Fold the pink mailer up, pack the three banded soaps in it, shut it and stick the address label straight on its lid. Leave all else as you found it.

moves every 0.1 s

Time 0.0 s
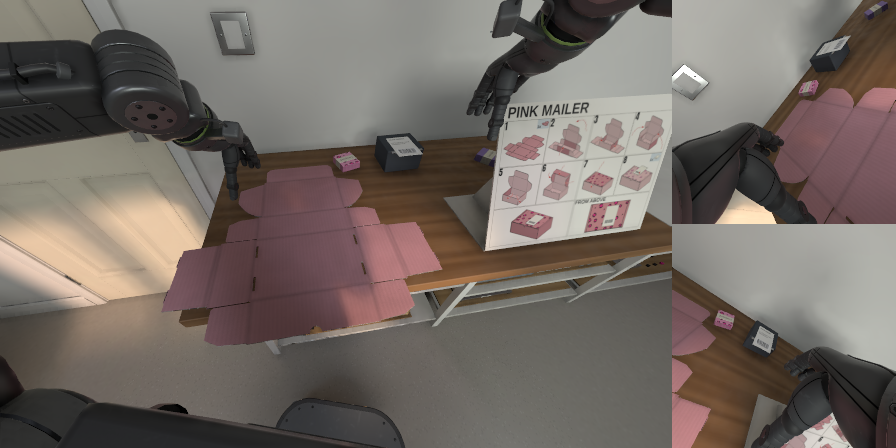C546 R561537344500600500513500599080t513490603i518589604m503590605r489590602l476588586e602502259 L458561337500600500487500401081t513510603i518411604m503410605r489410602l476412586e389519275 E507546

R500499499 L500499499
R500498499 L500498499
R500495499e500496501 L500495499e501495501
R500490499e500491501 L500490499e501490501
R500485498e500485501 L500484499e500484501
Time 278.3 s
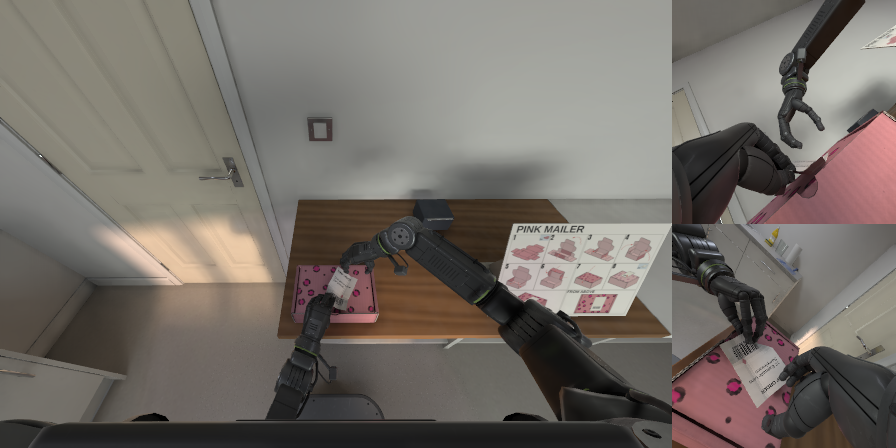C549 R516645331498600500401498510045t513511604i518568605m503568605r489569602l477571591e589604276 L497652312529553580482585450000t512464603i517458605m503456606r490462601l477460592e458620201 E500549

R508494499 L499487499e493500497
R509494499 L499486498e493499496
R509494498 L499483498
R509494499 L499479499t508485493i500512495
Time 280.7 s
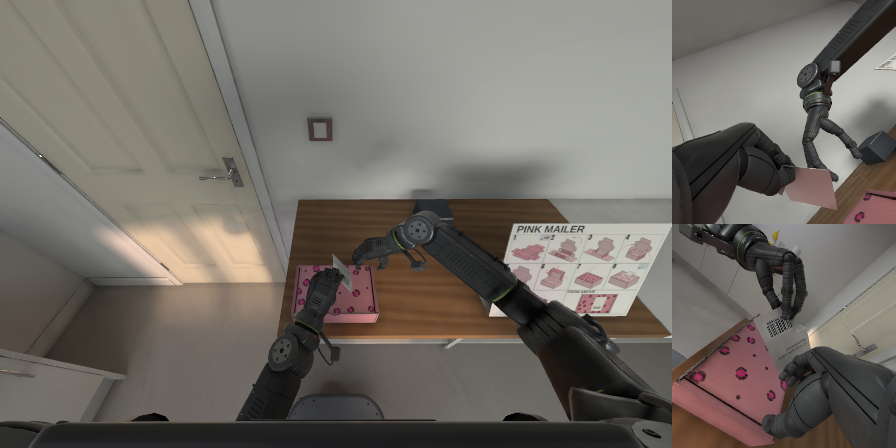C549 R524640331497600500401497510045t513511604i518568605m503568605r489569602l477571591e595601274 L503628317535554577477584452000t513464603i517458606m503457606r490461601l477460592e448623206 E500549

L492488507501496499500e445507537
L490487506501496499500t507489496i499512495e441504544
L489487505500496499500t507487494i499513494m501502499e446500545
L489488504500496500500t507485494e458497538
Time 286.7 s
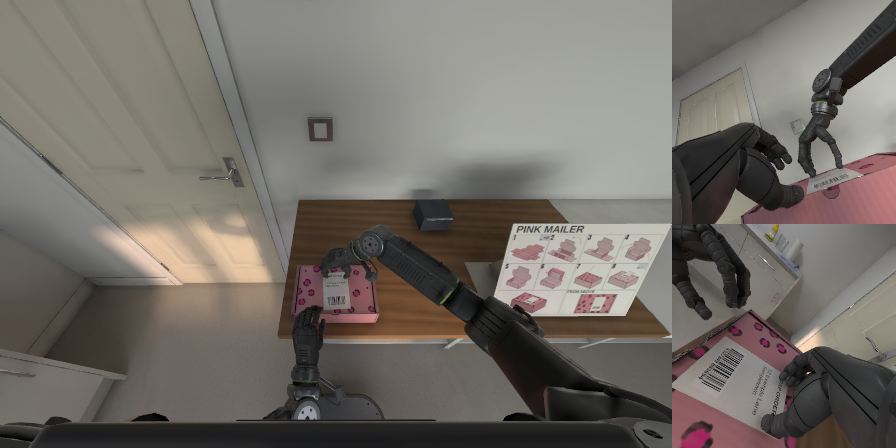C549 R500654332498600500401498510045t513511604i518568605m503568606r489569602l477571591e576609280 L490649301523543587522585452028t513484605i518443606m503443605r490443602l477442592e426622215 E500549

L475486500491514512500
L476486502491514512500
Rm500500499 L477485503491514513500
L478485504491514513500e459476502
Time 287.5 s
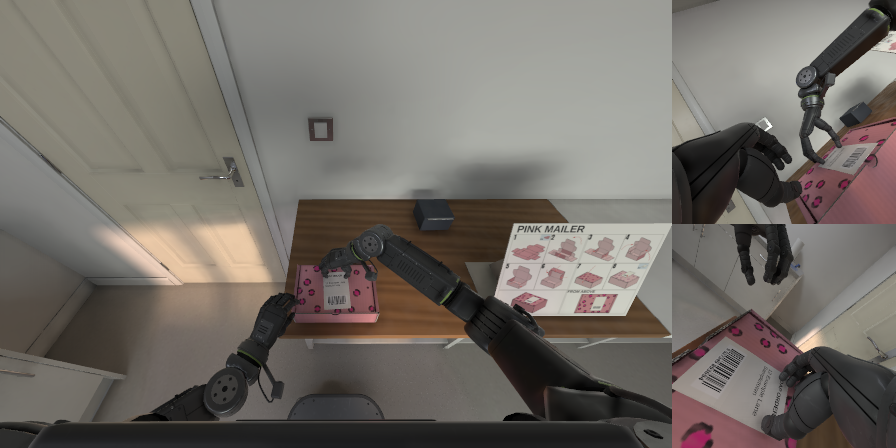C549 R501654332498600500401498510045t513510604i518568605m503568605r489569602l477571591e577609280 L474640302532570564476571433023t513479605i518443606m503443605r490443602l477442592e396605216 E500549

Rt498501500 L480486503491513512500
L486490502494509508500
Rm500500501
L499498500499501501500
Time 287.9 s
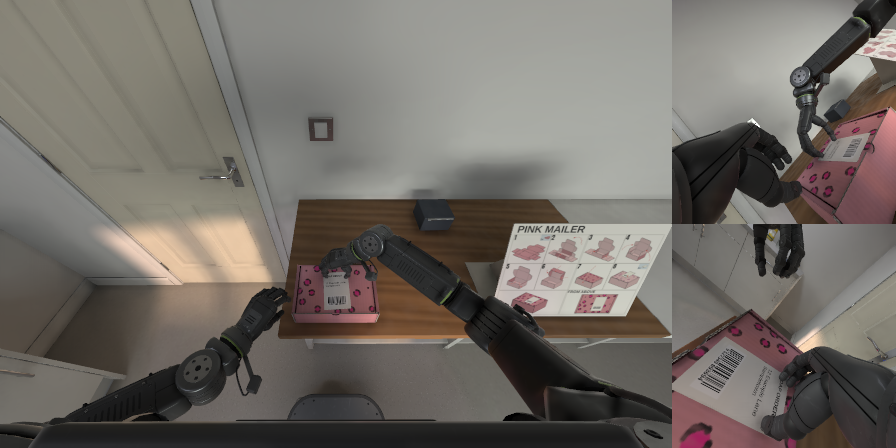C549 R501654332498600500401498510045t513510604i518568605m503568605r489569602l477571591e577609280 L468636302531579554461562432023t513479605i518443606m503443605r490443602l477442592e385594224 E500549

Rt498502501 L501500500
hold
hold
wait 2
R501499499
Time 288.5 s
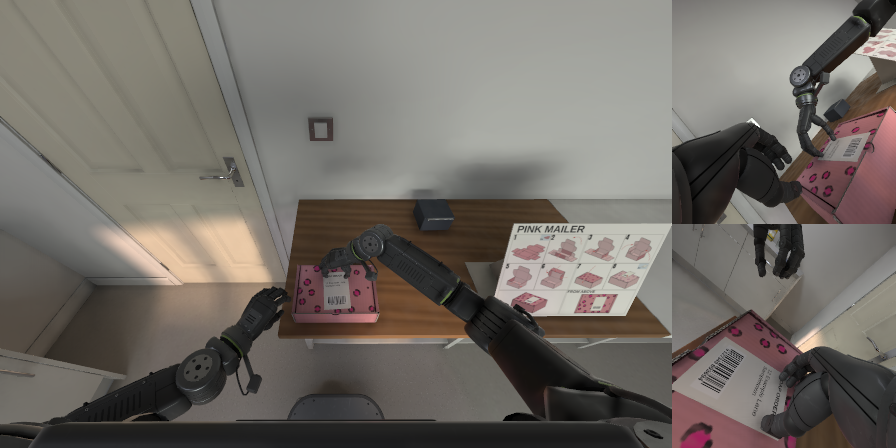C549 R501654332498600500401498510045t513510605i518568605m503568606r489569602l477571591e577609280 L468636302531579553461562432023t513479605i518443606m503443605r490443602l477442592e385594224 E500549

R503494498m501501500
R513492490
R523493481t500500499
R523500481500499501500t501499499
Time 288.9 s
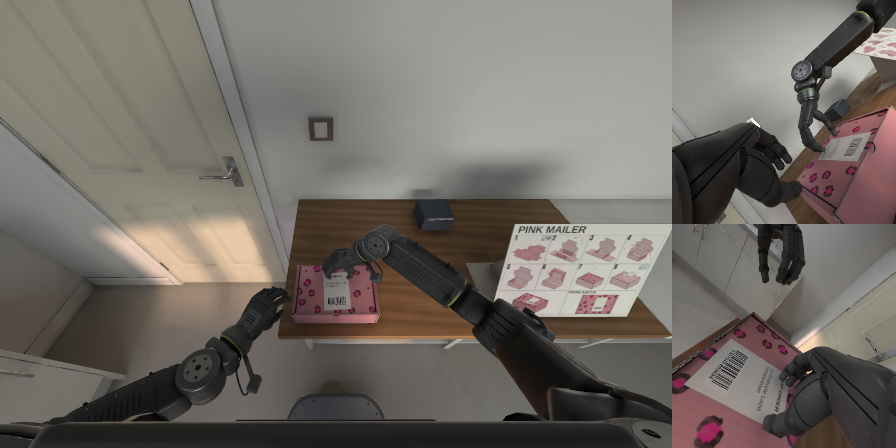C549 R504652329498600500401498510044t511512605i518568605m504569606r489569602l477571591e582608277 L468636302531579553461562432023t513479605i518443606m503443605r490443602l477442592e385594223 E500549

R515507487m499499500
R507510494t501499500
R502508499
R500505500
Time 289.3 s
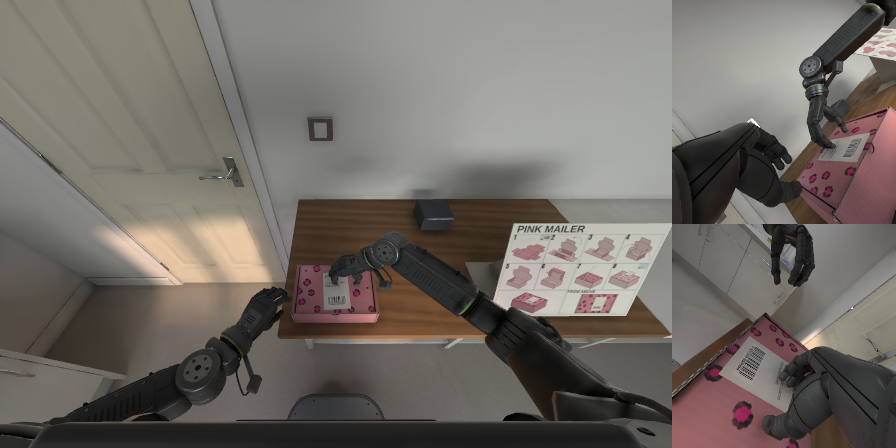C549 R508654326497600500400497509045t513510604i518568605m503568605r489569602l477571591e585609274 L468636302531579553461562432023t513479605i518443606m503443605r490443602l477442592e385594224 E500549

R500503499
R501498499m500501500
R499493498
R489491489
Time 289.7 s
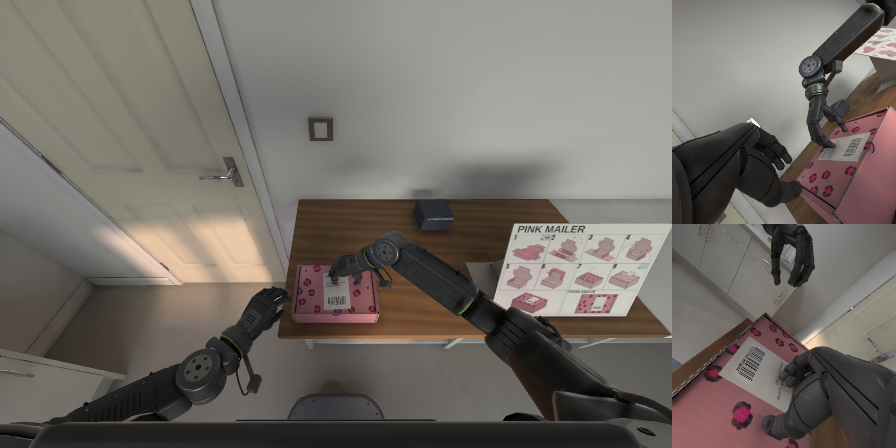C549 R508653326497600500400497509045t513510604i518568605m503568605r489569602l477571591e585609274 L468636302531579553461562432023t513479605i518443606m503443605r490443602l477442592e385594224 E500549

R478493480
R479501480
R487507487
R495509495
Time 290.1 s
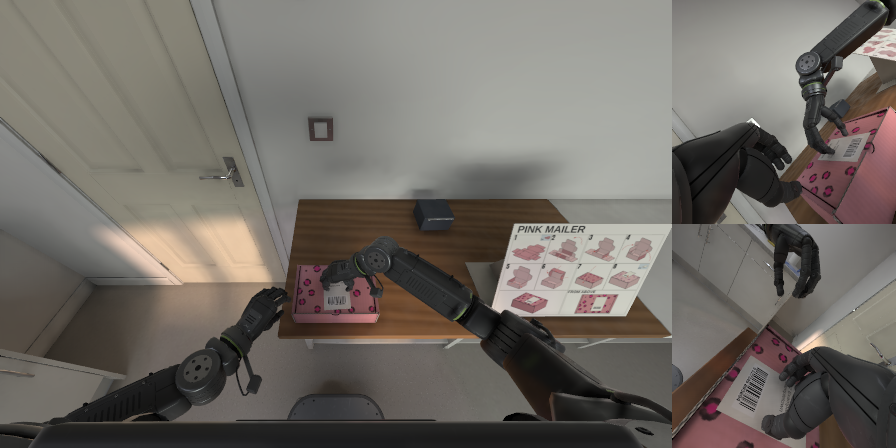C549 R502652321497600500400497509045t513510604i518568605m503568605r489569602l477571591e583611273 L468636302531579553461562432023t513479605i518443606m503443605r490443602l477442592e385594224 E500549

R499508499
hold
hold
R501498499
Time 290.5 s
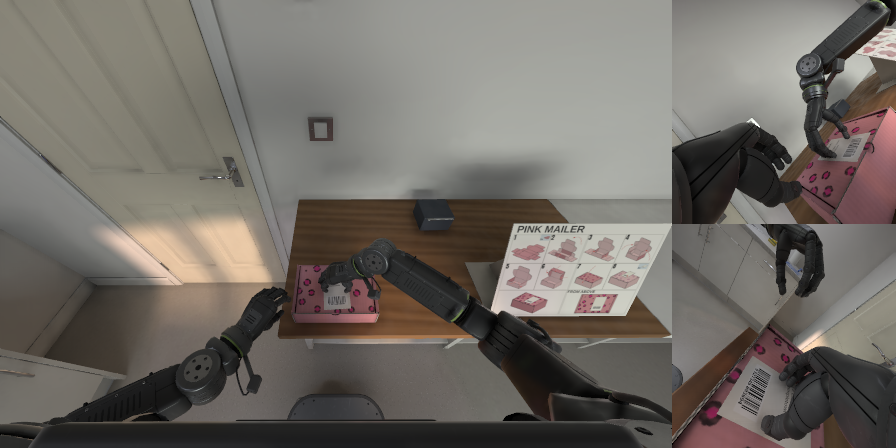C549 R501654321498600500400497509045t513510604i518568605m503568605r489569602l477571591e582611274 L468636302531579553461562432023t513479605i518443606m503443605r490443602l477442592e385594224 E500549

R504493497
R515492489
R525494480
R524501480
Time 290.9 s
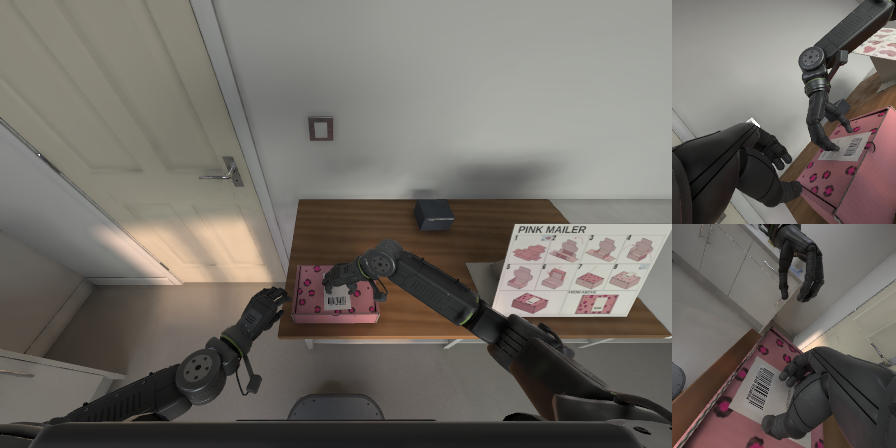C549 R505652317497600500400497509045t513510604i518568605m503568605r489569602l477571591e587610270 L468636302531579553461562432023t513479605i518443606m503443605r490443602l477442592e385594223 E500549

R515507486
R507509494
R502508498
R500505500
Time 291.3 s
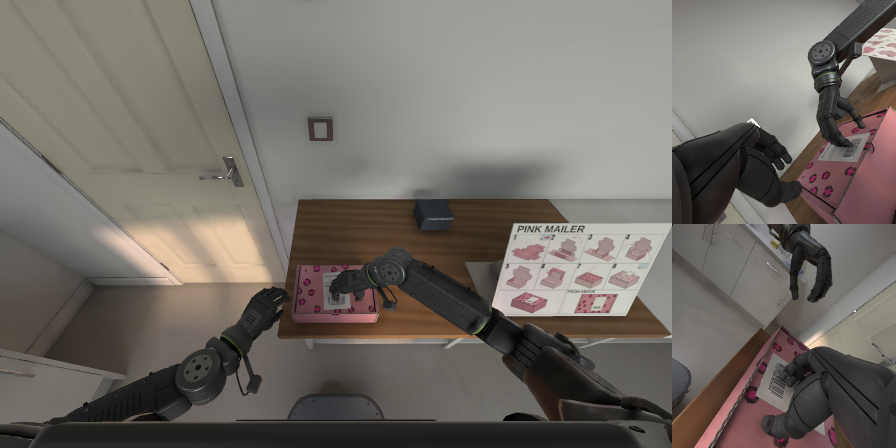C549 R508654315497600500400497509045t513510604i518568605m503568605r489569602l477571591e590610268 L468636302531579553461562432023t513479605i518443606m503443605r490443602l477442592e385594224 E500549

R500503499
R501498499
R499493498
R488491493
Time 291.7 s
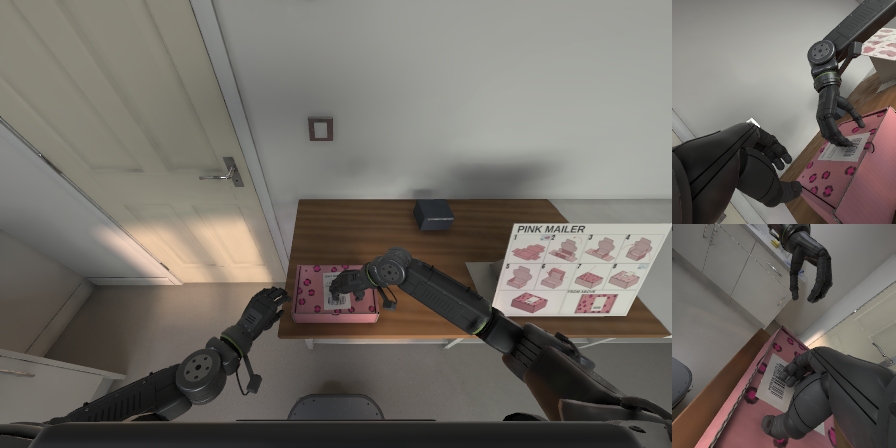C549 R508654314497600500400497509045t513510604i518568605m503568605r489569602l477571591e590610268 L468636302531579553461562432023t513479605i518443606m503443605r490443602l477442592e385594224 E500549

R478494487
R479500486
R487506491
R495508496
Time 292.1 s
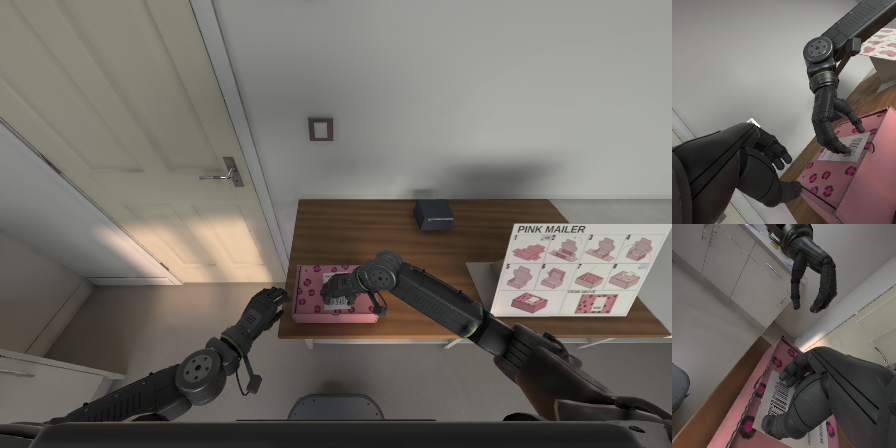C549 R502653311497600500400497509045t513510604i518568605m503568605r489569602l477571591e587612268 L468636302531579553461562432023t513479605i518443606m503443605r490443602l477442592e385594224 E500549

R499508498
R501505499
hold
hold
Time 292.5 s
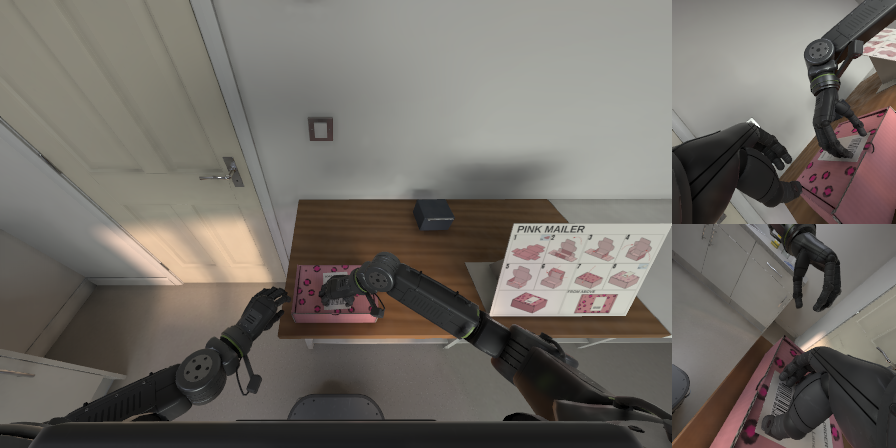C549 R501654311498600500400498509045t513510604i518568605m503568605r489569602l477571591e586612268 L468636302531579553461562432023t513479605i518443606m503443605r490443602l477442592e385594224 E500549

R503484501500501501500
R508465502501503502500
R523458499501508504500
R540464493502512505500
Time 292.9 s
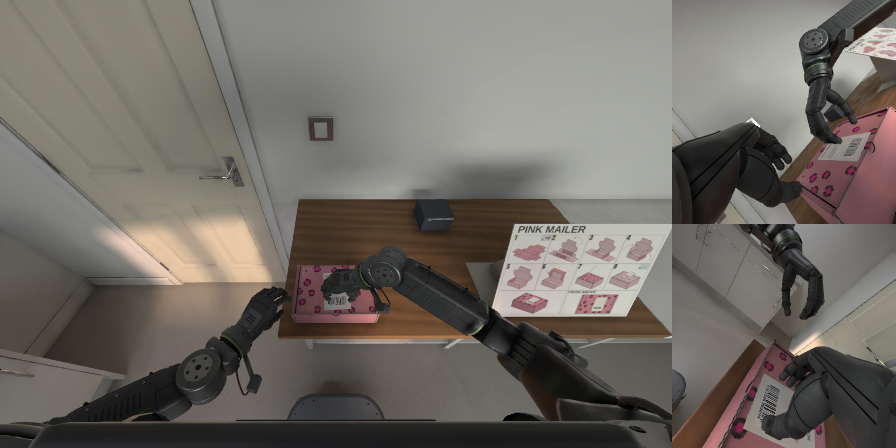C549 R504645311496600501401496513045t513510604i518568605m503568605r489569602l477571591e590610267 L468636302531579553461562432023t513479605i518443606m503443605r490443602l477442592e385594224 E500549

R553472488502514506500
R558475487502515507500
R559476487502516507500
R558477488502516507500
